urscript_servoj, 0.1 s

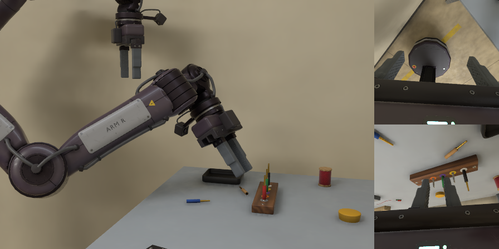R joints 39 21 -5 85 -40 -101 91, 646 -376 63, 35 -47 -81, 83 55 3, 24. L joints 139 -9 -123 66 -77 60 157, 504 -45 250, 0 0 -100, 0 -100 0, 110. Torso joints 644. Camera 244 -1044 265, 38 91 -14, 92 -39 0
servoj([0.6721, 0.3602, -0.0831, 1.4764, -0.7054, -1.7663, 1.5798]) # right
rq_move(199) # right
servoj([2.4347, -0.1599, -2.1450, 1.1473, -1.3522, 1.0539, 2.7328]) # left
rq_move(0) # left
set_torso([0.644])

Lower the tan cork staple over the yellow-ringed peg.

servoj([0.8040, 0.2835, -0.1069, 1.2870, -0.5503, -1.8833, 1.6799]) # right
